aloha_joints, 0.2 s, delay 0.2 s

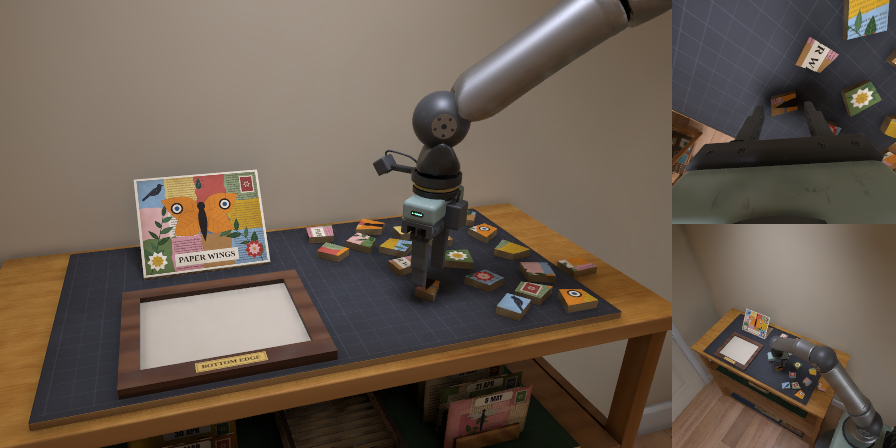R joints 3 37 -15 93 11 51 29, 581 -127 55, 0 0 -100, -77 -64 0, 58. Torso joints 471. Base. Camera 942 545 449, -28 -87 -40, -95 30 1
[0.050, 0.642, -0.254, 1.627, 0.195, 0.899, 0.502, 0.52, 0.471, 0.000, 0.000, 0.000]

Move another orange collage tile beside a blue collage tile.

[0.052, 0.669, -0.249, 1.642, 0.205, 0.858, 0.503, 0.52, 0.471, 0.000, 0.000, 0.000]
